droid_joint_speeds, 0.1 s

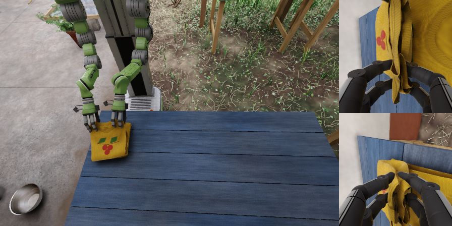R joints -13 6 34 74 16 -77 -151, 702 -75 912, 74 9 -67, -67 -7 -74, 1, tips 18 -7 147, 18 10 148, -18 12 149, -18 -8 147. L joints -13 -4 49 66 17 -73 29, 689 70 916, 74 -12 -66, -67 2 -75, 3, tips 19 11 145, 18 -8 144, -18 -6 143, -18 13 144. Torso joints 684. Base. Camera 1160 413 1750, -55 -5 -83, 0 100 -6

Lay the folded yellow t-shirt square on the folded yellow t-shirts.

[-0.02, -0.12, -0.01, 0.08, -0.03, 0.05, 0.00, 1.00, 0.000, 0.000, 0.000, 0.000, 0.000, 0.000, 0.000, 0.000, 0.000, 0.000, 0.000, 0.000, -0.02, -0.14, -0.01, 0.09, -0.04, 0.07, 0.00, 1.00, 0.000, 0.000, 0.000, 0.000, 0.000, 0.000, 0.000, 0.000, 0.000, 0.000, 0.000, 0.000, 0.000, 0.000, 0.000, 0.00]
